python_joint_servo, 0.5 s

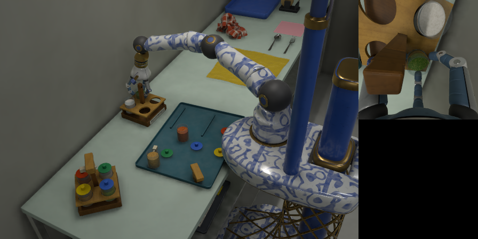R joints -149 -78 -114 48 -63 72 30, 719 -84 905, 14 7 -99, 95 -30 11, 52, tips 0 -34 146, 29 17 146, -30 17 146. Torso joints 576. Base. Camera -220 1063 1927, 42 -65 -63, -87 -49 -7
arm.servo_j([-2.604, -1.364, -1.991, 0.843, -1.093, 1.257, 0.519])
arm.gripper.move(0.052)
arm.move_thumb(0.000, -0.034, 0.146)
arm.move_index(0.029, 0.017, 0.146)
arm.move_middle(-0.030, 0.017, 0.146)
torso.move(0.576)
base.move(0.000, 0.000, 0.000)

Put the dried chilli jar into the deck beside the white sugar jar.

arm.servo_j([-2.605, -1.352, -1.986, 0.840, -1.088, 1.270, 0.518])
arm.gripper.move(0.064)
arm.move_thumb(0.000, -0.040, 0.146)
arm.move_index(0.034, 0.020, 0.147)
arm.move_middle(-0.035, 0.020, 0.147)
